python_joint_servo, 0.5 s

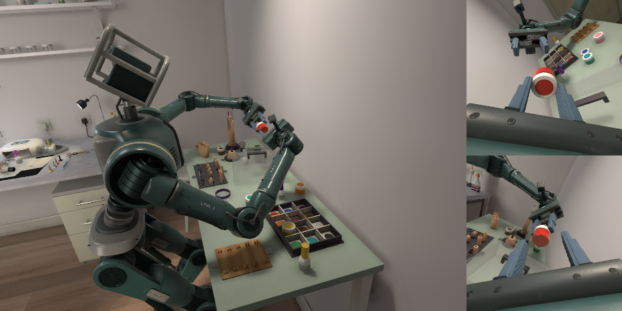R joints 53 13 -34 85 -72 59 -91, 520 71 259, 0 100 -1, 78 0 63, 57. L joints 102 55 -109 77 -5 68 35, 527 182 234, 0 -96 -27, -58 22 -78, 41. Torso joints 291. Base. Camera 151 -868 596, 20 89 -41, 96 -26 -7
right.servo_j([0.924, 0.226, -0.591, 1.475, -1.256, 1.029, -1.581])
right.gripper.move(0.057)
left.servo_j([1.787, 0.952, -1.899, 1.347, -0.088, 1.190, 0.603])
left.gripper.move(0.041)
torso.move(0.291)
base.move(0.000, 0.000, 0.000)

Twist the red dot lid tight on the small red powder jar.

right.servo_j([0.920, 0.222, -0.587, 1.471, -1.253, 1.029, -1.604])
left.servo_j([1.737, 0.938, -1.904, 1.406, 0.194, 1.140, 1.028])
left.gripper.move(0.036)
torso.move(0.292)
